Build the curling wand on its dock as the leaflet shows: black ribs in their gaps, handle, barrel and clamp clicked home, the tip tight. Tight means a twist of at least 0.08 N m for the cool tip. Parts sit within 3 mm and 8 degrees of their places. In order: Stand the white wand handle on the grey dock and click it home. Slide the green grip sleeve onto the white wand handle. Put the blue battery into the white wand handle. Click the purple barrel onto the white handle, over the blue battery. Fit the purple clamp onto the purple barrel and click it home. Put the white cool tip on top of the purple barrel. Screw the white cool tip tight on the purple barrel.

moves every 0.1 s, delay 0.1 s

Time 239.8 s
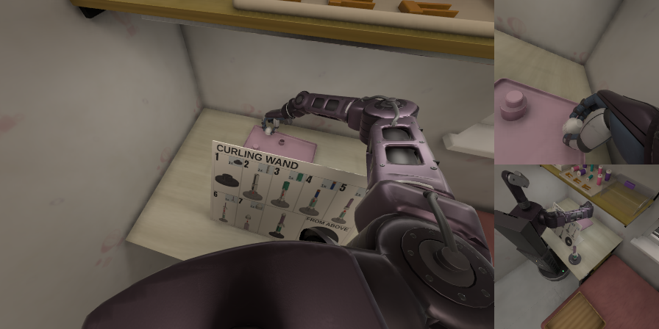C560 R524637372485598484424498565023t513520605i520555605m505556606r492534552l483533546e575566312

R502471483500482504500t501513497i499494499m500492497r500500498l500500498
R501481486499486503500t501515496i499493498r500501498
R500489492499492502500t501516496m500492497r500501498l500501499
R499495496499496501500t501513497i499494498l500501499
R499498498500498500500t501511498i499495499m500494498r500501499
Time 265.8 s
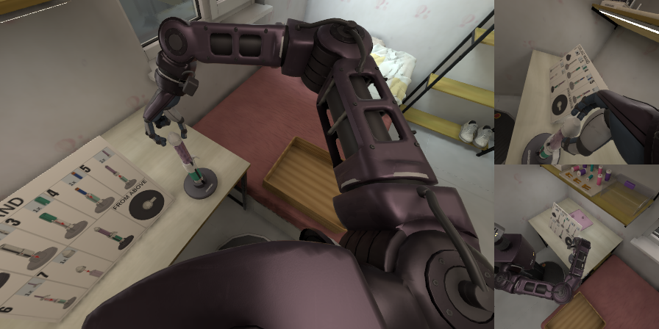C560 R455580315511598482407504464037t513514604i520564605m505564605r491534556l482533550e536540323

R499500499500488502500e492499499
hold
R500499499500499500500
hold
hold
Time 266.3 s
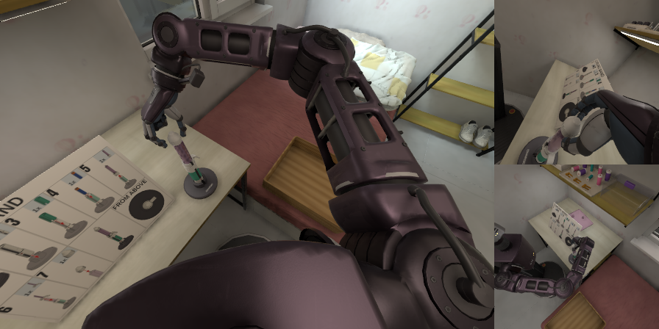C560 R455580315511598483417500444037t513514604i520564605m505564605r491534556l482533550e532542323

hold
R500499498t500505500i500495500m500496500
R501499497
Rm500496500
Rt500504500i500495500m500496500
Rt500499500i500495500m500496500
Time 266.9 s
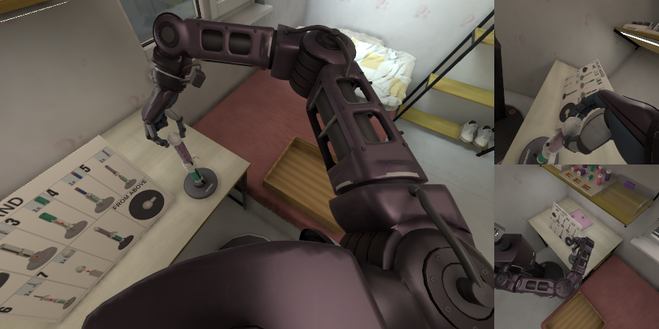C560 R455580315511598483417500444029t512518604i520559605m505560605r491534556l482533550e532542323

Rm500496500
Ri499495500m500496500
Ri499500500m500496500
R500500499500506500500m500496500
R500500500500513500500t501505499i500497499m500499499
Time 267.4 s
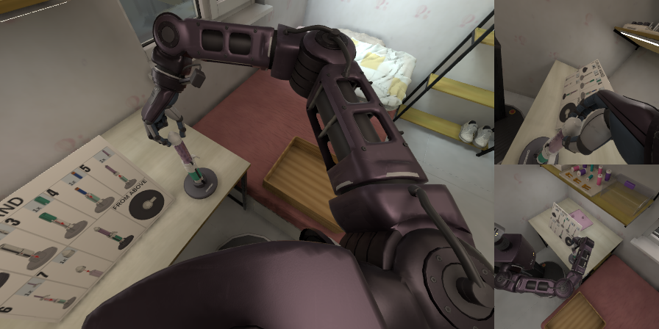C560 R455580315511598482417500444026t512516604i520555606m505555605r491534556l482533550e533542323

R501500500500524500500t502515497i499492498m500495498r500501498l500500499
R501499500500533500500t502518496i499490497m500493497r500500497l501500498e527482498
R501499500501539500500
R501499500501541500500t502517496i499490497m500492497r500500498l501501498
R500500500500541500500t502519495i498488497m499491496r500500498l501500498
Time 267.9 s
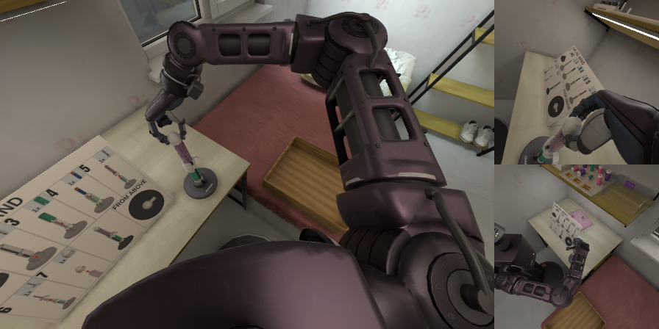C560 R455580315504598480402500483022t512519604i520554605m505554605r491534553l482533548e542535322

R500500499499541500500t502522494i498488496m499489496r500500498
R501500499499541500500t503523493i498487496r500500498l500500498e494448481
R501500498500541500500m500490496r500500498l500500498
R501500498500541500500r500500498
R500500499500542500500
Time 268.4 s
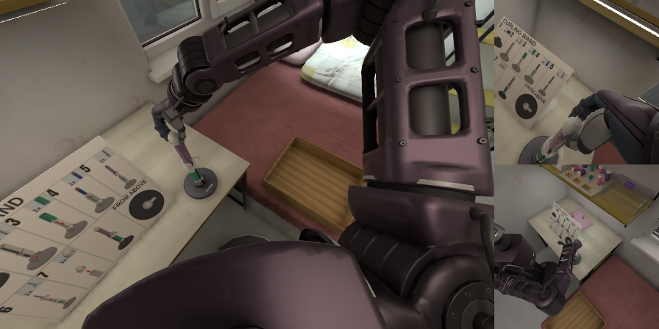C560 R456581315489598483417500555021t512519604i521553605m505554605r492534550l482533545e542512314

R500500499500542500500m500489495r500501498l500501498
R499500499500542500500e471490493
R499500498500542500500
R499500498500541500500
R500500497500542500500e461489485
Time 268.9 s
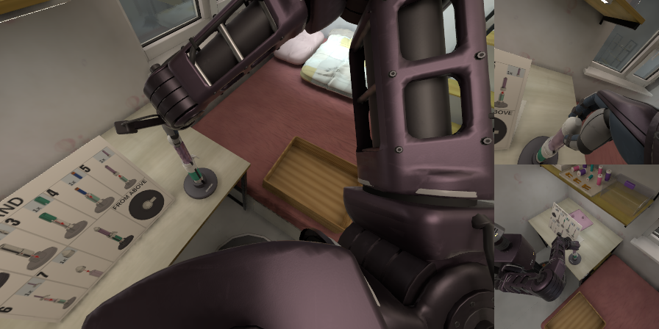C560 R456580316480598494472500596021t512519604i521553605m505554605r492534548l482534543e528507311

R500500497500542500500t504523493i497487495r500501499l500501500
R499500497500541500500
R499500497500539500500
R499500498500531500500e471497486
R499500498500522500500e479493485
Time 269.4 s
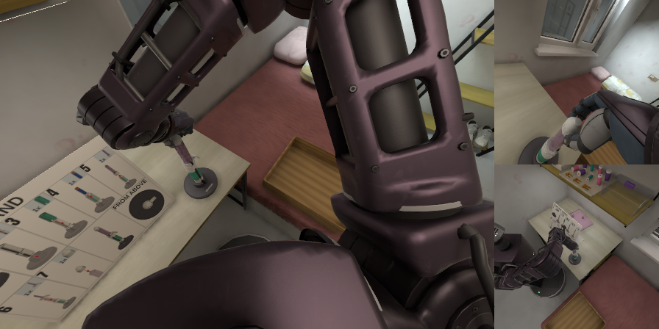C560 R456580315481598508538500593021t512519604i521553605m505554605r492535547l482535543e512505304

R499500498500511500500
Rt505523493r500501500
hold
hold
Rt502512497i498493498m500495498
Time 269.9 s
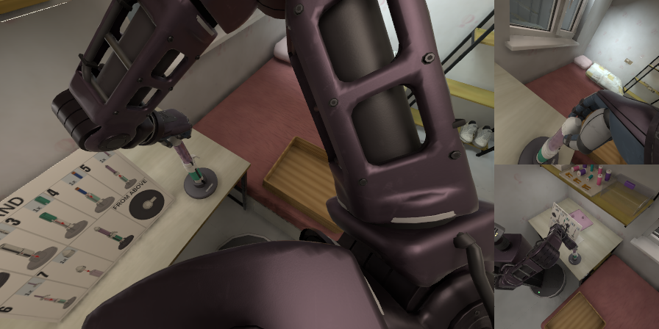C560 R456581315482598511551500586021t513519604i521553605m505553605r492536547l482535543e509504301

R499500500499498500500t499500500i500499500m500500501r500499500
R499500500498493500500t499498500i500502500m500502500
R500500500497486501500t499496500i500504500m500504500e518507514
R500500501496474502500t500493500i500511500m500510500r500500501l500500501
R500500503495463502500t500495500i500511500m500511500r500500503l500500503e538501515
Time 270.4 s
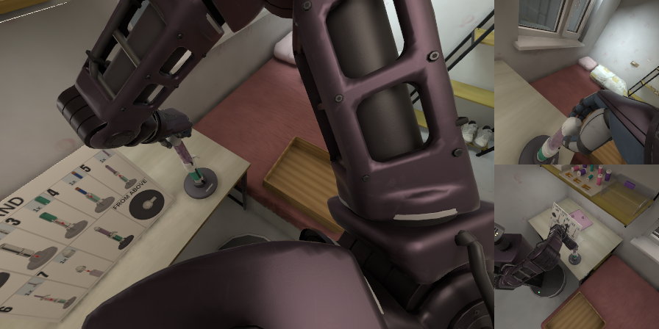C560 R456580315481598507542502591026t512517604i521555606m505556605r492535547l482535543e512505304

R499499503494455501500t501499500i499507500m500507500r500499503l500499503
R499499501493452500500m500502500r500499506l501498505
R498499501494451499500i499499500r500499504l501498503
R498500502495451499500t500501500r500499504
R497500501497450499500t500501500r500500502l500500501
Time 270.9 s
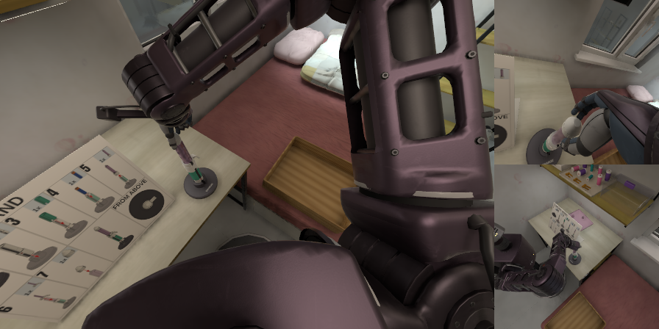C560 R456580315484597483471512595039t513514604i520565606m506565605r492534553l482533548e531509312

R497500501499450499500l500500502
R497499500501450500500
R496499499501450502500
R497500498501450503500
R498500498501450505500
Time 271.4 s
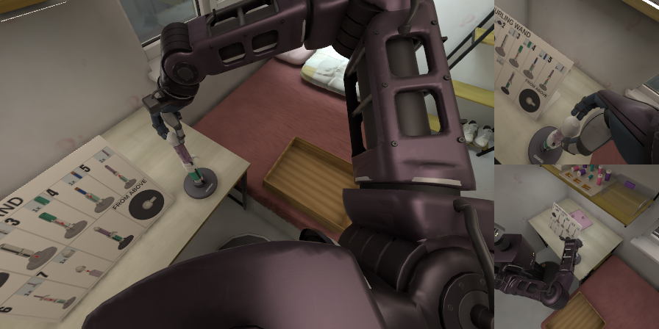C560 R455580316505597475407514534037t513514604i520564606m506564605r492534555l482533550e541527321

R498500497501450506500e490538509
R498500497500451508500e482531506
R498500497499456507500
R499500498498463506500e479517501
R499500498499477504500
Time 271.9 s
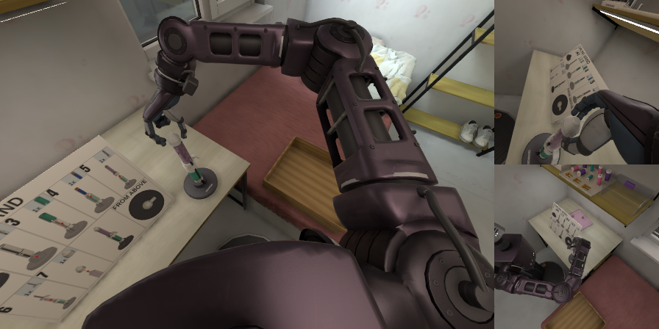C560 R455580315511598482407504463037t513514604i520564606m506564605r492534555l482533550e536540323

R500500498500488502500e493498499
R500500498
R500500499500498500500
hold
hold
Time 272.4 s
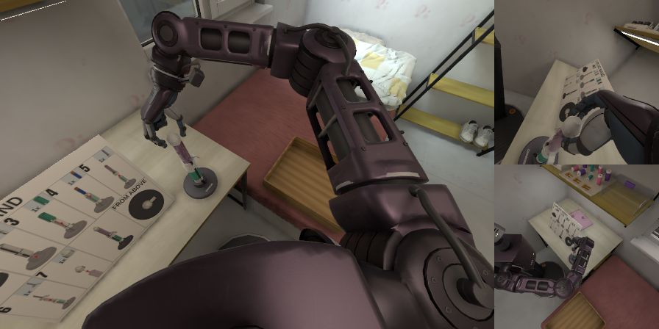C560 R455580315512598483418500443037t513514604i520564606m506564605r492534555l482533550e532541323

hold
hold
R499499498t500505500i500494500m500495500
R499499497
Ri500494500m500495500
R500499498t500504500i500494500m500495500
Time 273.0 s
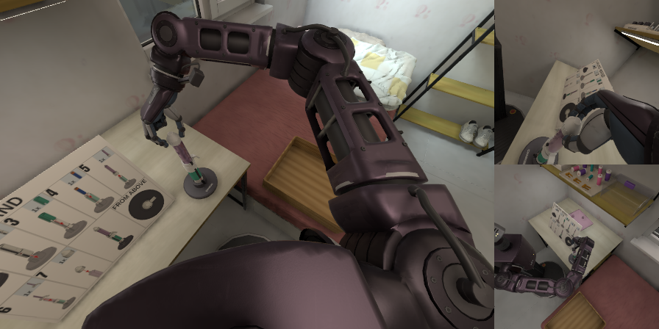C560 R455580315512598483418500443029t513518604i520559606m505560605r492534555l482533550e531541323

Rt500499500i500494500m500495500
Ri500494500m500495500
Ri499499499m500495500
R500500499500501500500m500494500
R500500499500506500500t501505499i499495499m500498499
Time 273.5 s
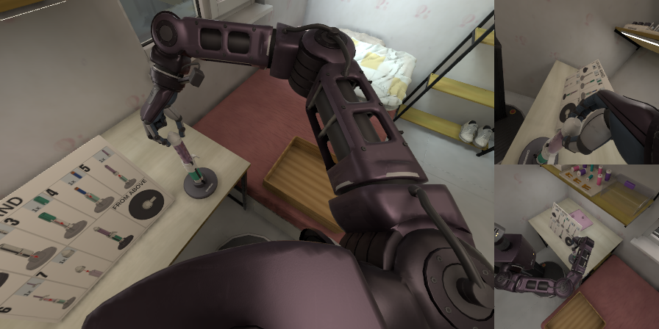C560 R455580315512598483418500443026t512516605i520555606m506554606r492534555l482533550e532541323

R500500500500514500500t501515497i499490498m499495497r500500499l500500498
R501500500501524500500t502520495i499488497m499493496r500500497
R501500500500533500500l501500498e529482498
R501500500500539500500l501500498
R501500500500541500500t503519495i498489496m500492497r500500498
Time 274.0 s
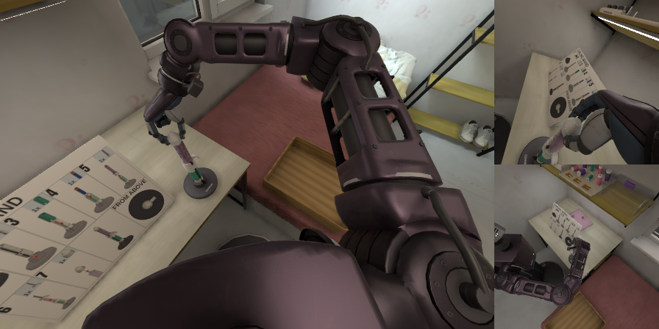C560 R455580315505598480403500476022t512519604i521553606m505553605r492534553l482533548e539538323

R501500500500541500500t503521494i498488496m500491496r500500498l500500498
R501500500500541500500t504523493i497487495m500490496r500500498l500500498
R501500499500541500500t504524493i497486496r500500498
R501500498500541499500r500500498l500500498
R501500498499541499500i497486495r500500498
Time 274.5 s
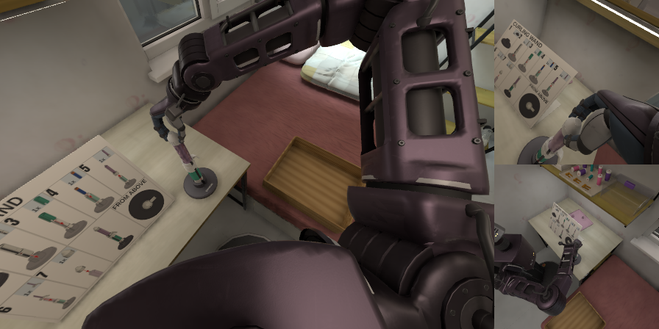C560 R455580315490598483413500549022t512519604i520553606m505553605r492534550l482533545e543514315

R501500499499542500500
R501500499500542501500
R500500498501542500500i498485494r499501499l500501499e471488493
R500500498500542500500
R500500498500541500500
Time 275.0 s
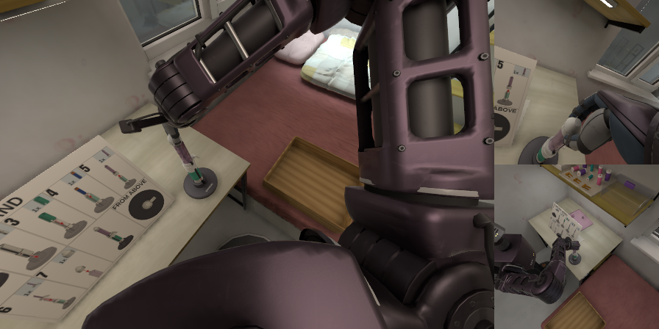C560 R456580315480598493465500594021t512519604i521552606m505553605r492534548l482534544e532508311

R500500497500541500500e461490486
R499500497500541500500e458489482
R499500497500541500500i497486495r500501499l500501499e462499488
R499500497500539500500e466501488
R499500498499531500500e472498486
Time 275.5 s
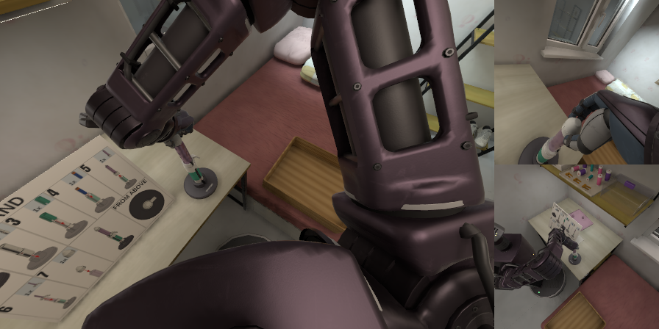C560 R456581315480598507532500595021t511519604i521552606m505553605r491535547l482535543e514506306

R499500498499522500500t506524493r500501500e478493484
R499500498500512500500
hold
hold
hold
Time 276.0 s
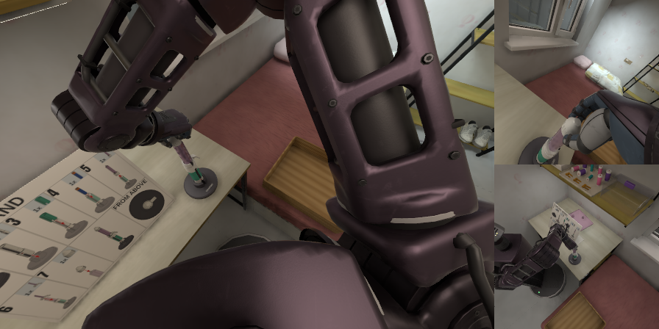C560 R456581315482598511551499586021t512519604i521553606m505553605r492536547l482535543e508504301

R499500499499499500500t502513497i498492497m500495498
R499500500499497500500t499500500i500499500m500499500
R499500500499493500500t500498500i500502500m500502500
R500500500499487500500t500496500i500504500m500504500e515506512
R500500500497476501500t500493500i500512500m500511500r500500501l500500501
R500500502496466501500t500494500i500512499m500512500r500500503l501498502e534500514
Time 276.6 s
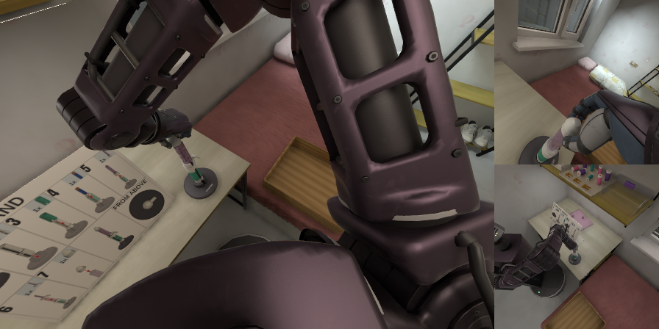C560 R456581315481598508543501590026t512516605i521555606m505555605r492536547l482535543e511504303

R500500502496459501500t500499500i499508499m500508500r500499503l500498504
R499500502496455501500i499501500m500502500r500498506l500499503
R499500501497454500500i499499500r500499503l500500502
R498500502498453500500t500502500r500500503l500501503
R498500501499453500500i500499500m500499500r500500502
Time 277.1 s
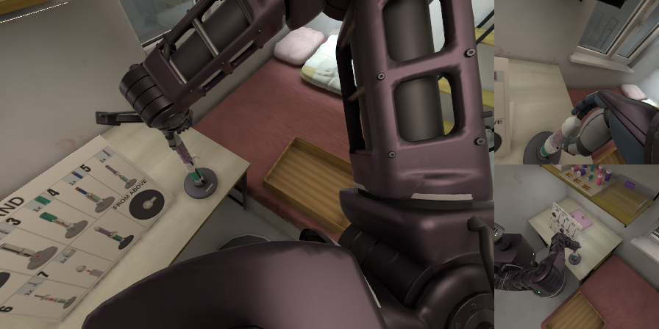C560 R456581315483598487469507595039t512513605i520565605m505565605r492534553l482533547e533509313

R497500500500453500500l500500501
R497500500501453501500l500500501
R497500499502453502500r500500501
R497499499502453503500
R498500499502454504500l501499501
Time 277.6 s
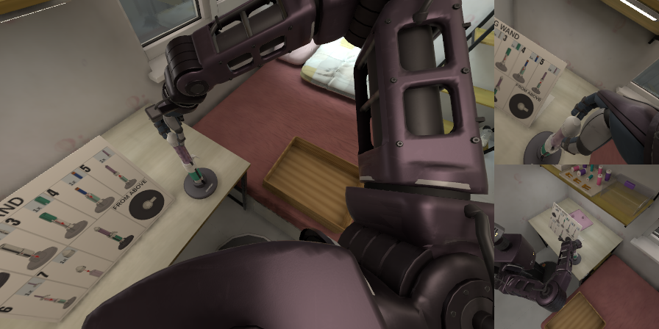C560 R455581315496598479411506545037t512514605i520564605m505564605r492534555l481534549e543522319

R498500499501459504500r500499501
R499500498501465504500
R499500498501477503500
R499500498500488502500
R499500498500496500500
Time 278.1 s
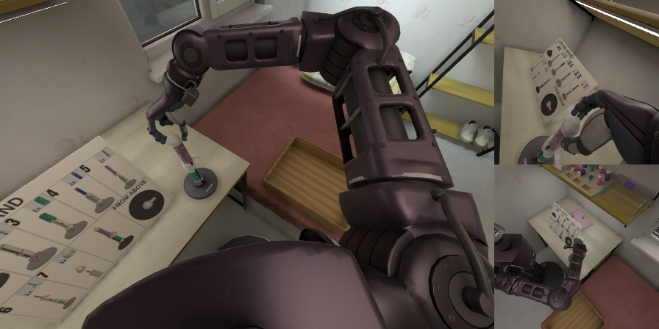C560 R455581315502598479400500492037t512514605i520564605m505564605r492533556l482533550e543536322

hold
hold
hold
hold
R499500498t500505500i500494500m500495500
R499499497
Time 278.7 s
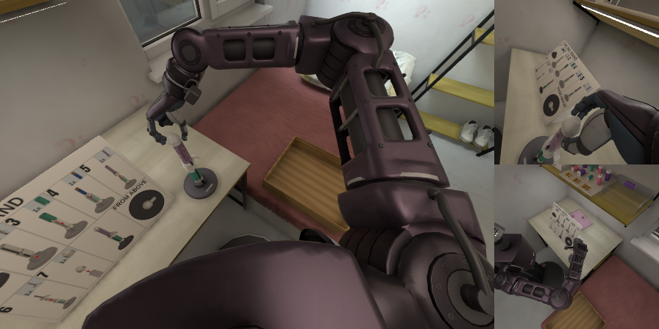C560 R455581315502598479401500488037t512514605i520564605m505564605r492533556l482533550e543537323

R499499497t500505500i500494500m500495500
Rt500504500i500494500m500495500
R499500498t500499500i500494500m500495500
Rt500499500i500494500m500495500
R499500498500499500500i500499500m500495500
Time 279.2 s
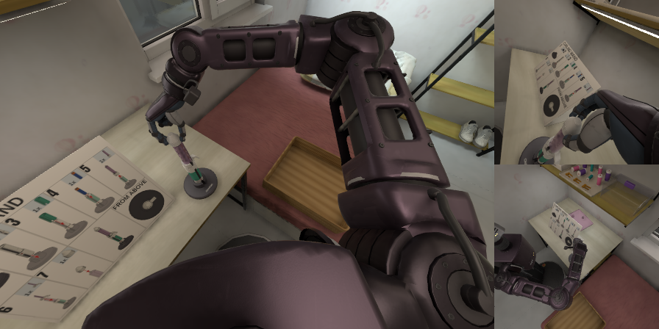C560 R455581315502598479401500488026t512517605i520555606m505556605r492533556l482533550e543537323

R499500499500500500500t501511498i499496499m500497499r500500499e500495499
R500500499500505500500t502521495i498492497m500495497r500500497l500500498e504491498
R500500499500513500500t502521495m500495497e507487497
R501500500500523500500t502519495m500494497l501500498
R500500500501532500500i499490497m499492497r500500498l501501498
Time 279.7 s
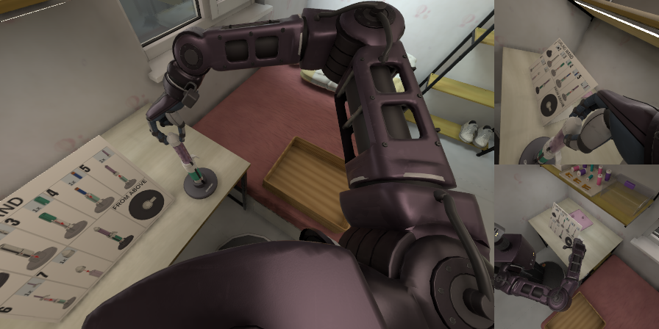C560 R455581315499598479400500504022t511520604i520555606m505555605r492533553l482533548e544532322

R501500500501538500500t503518495r500500498
R501500499500540500500t503519495r500500498l500500498
R501500499499540500500t503521494i498488496m500491496r500500498l500500498
R501500500499540500500t504523493i497487496m500489496r500500498
R501500500500540500500t504524492i497486495r500500498l500500498
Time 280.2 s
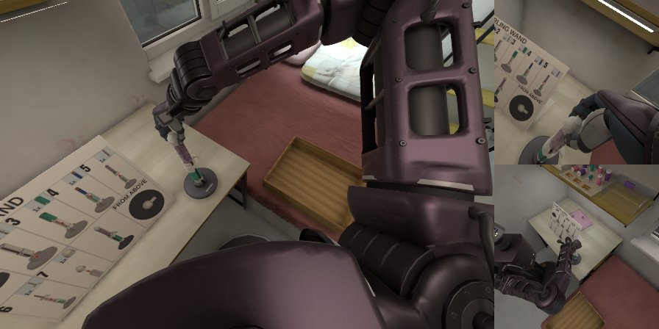C560 R456581315487598484423500564022t512521604i521554606m505555605r492533550l482533545e543515316

R500500499500540500500r500501498e476489495
R500500499500540500500l500501498
R500500498500538500500l500501499
R500500498500530500500
R500500499500521500500r500501499l500501499e480494493
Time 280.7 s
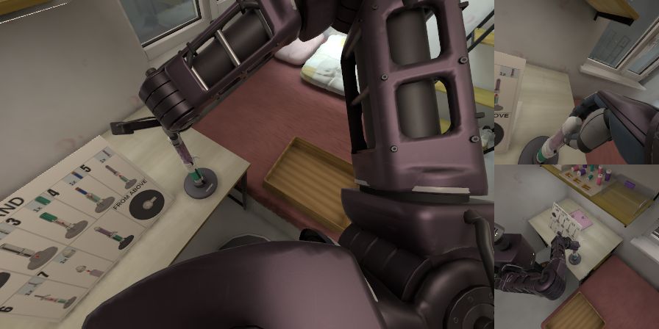C560 R456581315480598494471500596021t512521604i520554605m505555605r492534548l482534543e533511314

R500500499500511500500
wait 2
Rt503524492r499501499
hold
Rt501513497i499493498m500495498
R499500499500499500500t501500500i500499500m500499500r501499501
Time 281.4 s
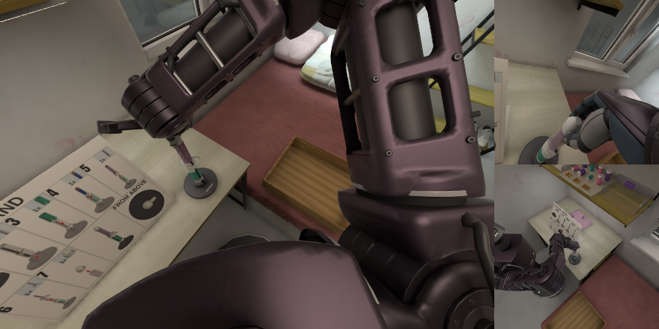C560 R456581315480598497484500599022t512520604i520554605m505555605r491536547l482535542e527509312

R499500499500495500500t500498500i500502500m500502500
R499500500500490500500t500496500i500504500m500504500
R499500500500481500500t500493500i500510500m500509500r500500502l500499501
R498500500500470500500m500509500r499500502l500499503
R499500500500460500500t500497500i500506500m500506500r499499505l500498505e532509507
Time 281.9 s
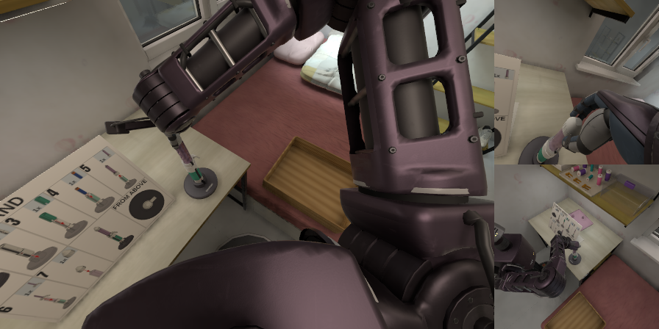C560 R456581315481598493466500594034t512515605i520561606m505561605r492535549l482535543e531511313

R499500501500455500500t500501500i500501500m500502500r500499503
R498499500500454500500r500500502
R497499500500457500500r500500502
R497499500500459501500l501500501e512524510
R497499499500459501500
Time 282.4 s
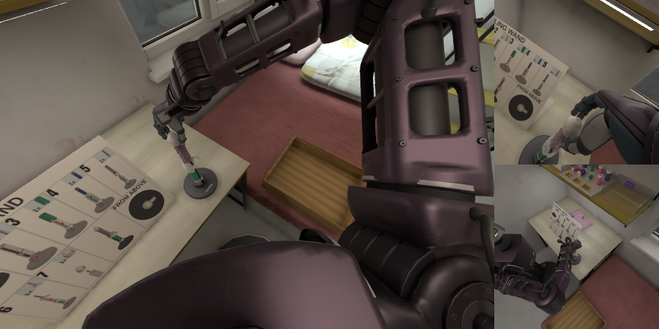C560 R455581315491598481412501548038t512514605i520564606m505565605r492534553l482533547e543515316

R498500499500458500500r500500502l500500501
R498500499501456500500l500500501
R497500498500454500500l500500502
R497500497500456501500
R497500496500462500500
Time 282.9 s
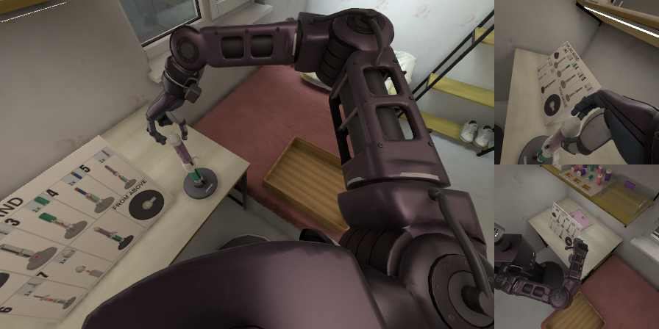C560 R455581315506598480405500470038t512514605i520564606m505565605r492534555l482533550e539539323

R499500497501475500500
R499500498501486500500e489500499
hold
R500500499500498500500
hold
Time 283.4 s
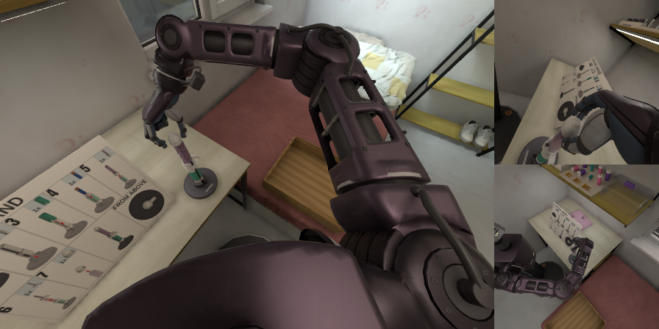C560 R455581315510598482415499448038t512514605i520564606m505565605r492534555l482533550e533541323

hold
hold
R500499498t500505500i500493500m501495500
hold
Rt500506500i500493500m500495500
Rt500505500i500493500m500495500
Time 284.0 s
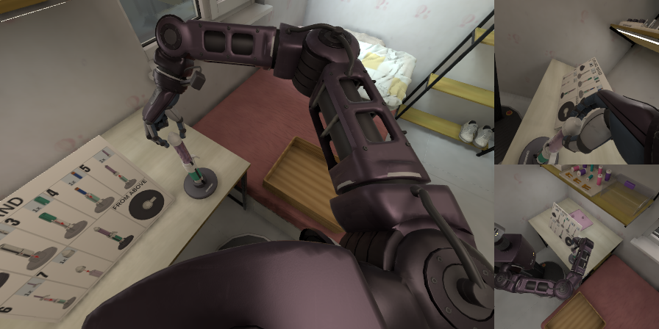C560 R455581315511598482415499448029t512518605i520558606m506561605r492534555l482533550e533541323

Rt500500499i500493500m500495500
Ri500497499m500495500
Rm500495500
R500500499501501500500m500495500
R500500499501506500500t501505500i499495499m500498499
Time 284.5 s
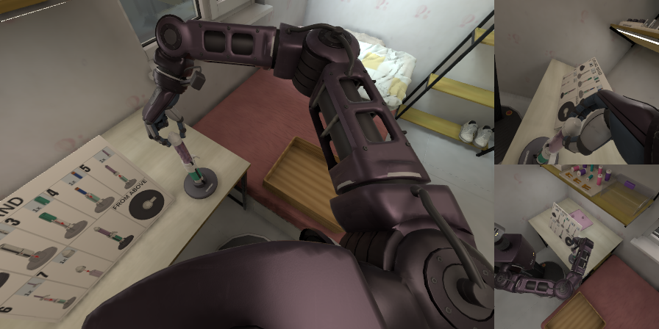C560 R455581315510598482415499448025t512517604i521555605m505555606r492534555l482533550e533541323

R500499499500512500500t501514498i498491498m500495498r500500498l500500498
R501499500500523500500t502519496i498490497m499493496l501500498
R501500500500532500500r500500497
R501500500500538500500i498489497m499492497l501501498
R501500500500539500500t502520495i498488497m500491497r500500498e520465492
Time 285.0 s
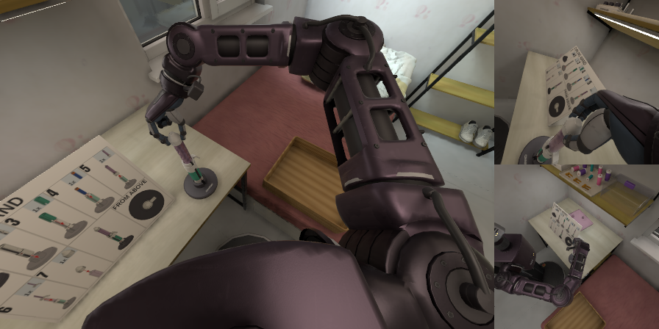C560 R455581315504598480402500480022t512519604i520553605m505554605r492534553l483533548e540538323

R501500500500540500500t503522493i498487496m500490496r500500498l500500498
R501500500500539500500t503524492i498486495m500489495r500500498l500500498
R501500499500539500500r500500498
R501500499499539500500t502517496i498489497m500492497r500500498l500500498
R501500498499539500500r500500498
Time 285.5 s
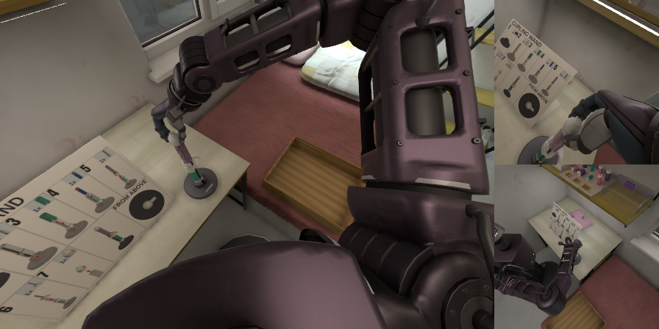C560 R455581315491598482410500544021t512519604i521553606m505554605r492534550l482534545e544518317

R501500499500540500500t503518495m500491496r500501498l500501498
R500500499500541500500t503521494i497488496m500490496e478489494
R500500498500540500500t503523493i497486495m499489495
R500500498500540500500t503524492r499501499l500501499
R500500498500540500500e464490489
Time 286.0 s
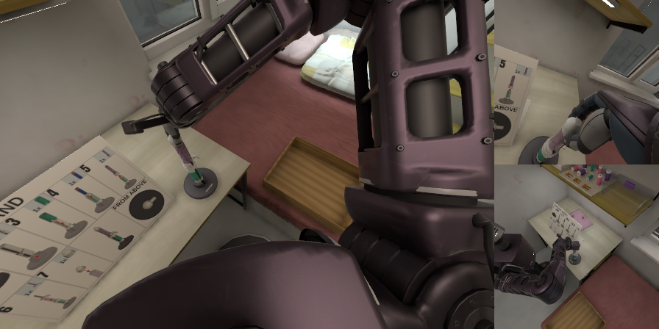C560 R456581315481598491457500590022t512519604i521553606m505554605r492535548l482535543e536509313

R500500498500540500500t503521494i498487495m500490496
R500500497500538500500t503519495i498489496m500491497r500501499e462488482
R499500497500530500500t503518495
R499500498500522500500t504521494i497488496m500490496e479499493
R499500498500511500500t503518495i497489496m500491496
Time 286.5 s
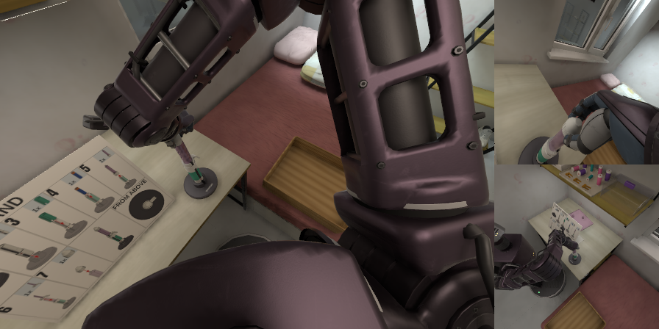C560 R456581315479598504515500599021t511519604i521553606m505554605r491536547l482535542e519504306

Rt503517496m500492497
hold
Ri498490497
hold
R500500499t502510498i499494498m500496498
R500500499500499500500t500501500i500499500m500499500
R500500500499496500500t500498500i500502500m500502500
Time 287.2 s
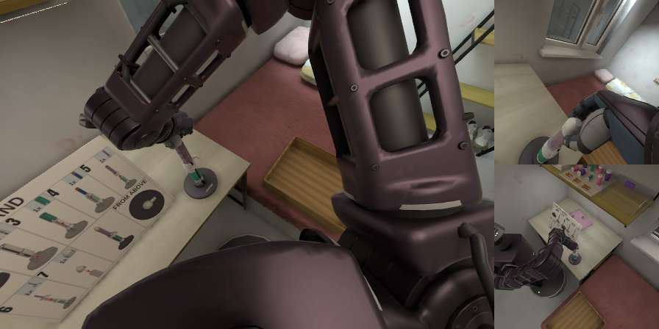C560 R456581315479598505521500598023t512518604i520553606m505554605r491536547l482535542e517505306

R499500500499491500500t500496500i500504500m500504500e508497500
R499500500498482500500t500492499i500512499m500510499r500500501l500500501
R499500501497471500500m500510500r500499503l500499503
R500500501496461499500t501499500i500507499m500507500r500498506l501497504e539509515
R500500502496455499500t501503500m500502500r500499504l500499504
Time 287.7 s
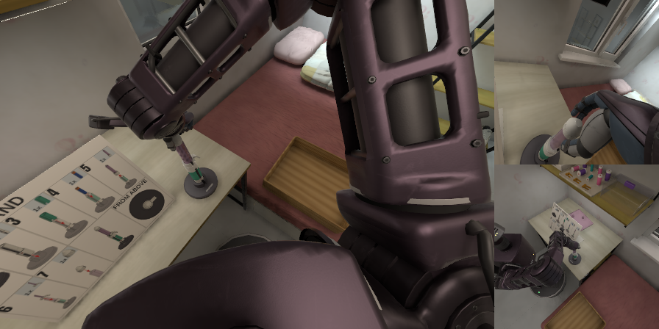C560 R456581316480598495491503600041t512510604i520564605m505564605r492535548l481535544e523506309

R499500501496453499500l500500502e537513513
R497499501497451499500r500500502l500500501
R497499500499451499500l500500501
R497500500500451500500
R497500500500451501500r500500502l500500501
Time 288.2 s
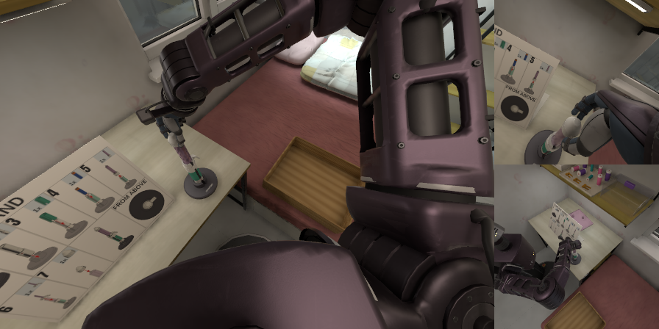C560 R456581315495597478418509556038t512514604i520565605m505564605r492534553l481534548e541515316

R497500500501451502500l501500501
R497500499501451503500
R498500498501450504500r500500501l501500501
R498500497500453504500l500500501
R498500497499459504500e478524504
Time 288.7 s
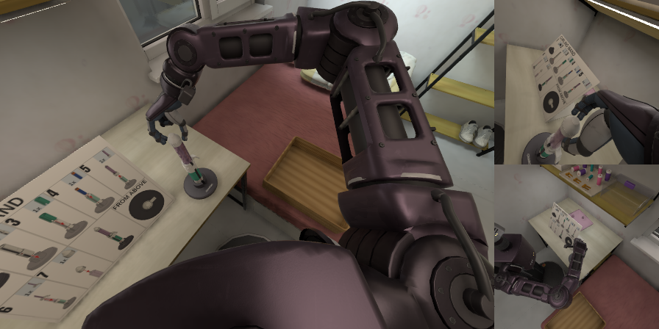C560 R455581315508598480402504478038t512514604i520565605m505564605r492534555l482533549e539537323

R498500497499469504500
R499500497500482503500
R500500498500492501500
hold
hold
